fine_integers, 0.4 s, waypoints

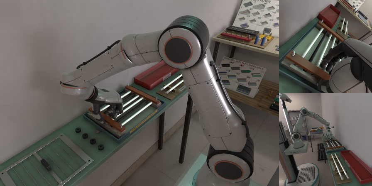R 586 9 915, 0 1 -100, -4 -100 -1, 36, tips 22 38 177, 33 95 178, 9 95 177, -14 57 94, -30 56 85. Base. Camera 2 470 1570, 53 -62 -58, -77 -64 -2
58574,933,91538,-31347,611,28,3574,2155,3762,17693,3338,9476,17784,876,9456,17745,-1447,5707,9359,-3009,5601,8455,0,0,0

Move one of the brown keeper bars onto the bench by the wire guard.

58558,969,91423,-31322,607,31,2432,2155,4462,17593,3338,8905,17786,871,8900,17732,-1462,5717,9383,-2964,5599,8448,-1,-4,-3
